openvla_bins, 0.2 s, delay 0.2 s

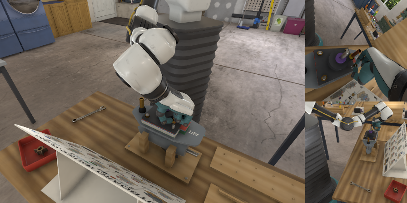R 64 64 489, -1 79 61, 98 -13 18, 2, tips 18 34 106, 18 58 107, 7 44 65, -10 42 57, -22 41 52. Base. Camera 562, 1 -79 -61

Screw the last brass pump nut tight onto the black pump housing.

128 131 130 128 127 128 0 128 128 128 128 128 128 128 128 128 128 128 128 128 128 128 128 128 128
